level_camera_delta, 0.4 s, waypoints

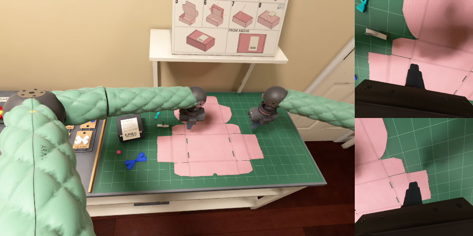R 428 700 489, 1 100 -1, 100 -1 6, 0. L 109 720 486, 0 100 -1, 100 0 6, 0. Base. Camera 796, 6 80 60, 100 -7 0

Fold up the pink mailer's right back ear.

R490554535501499501500 L544557526501500500500 B500500500
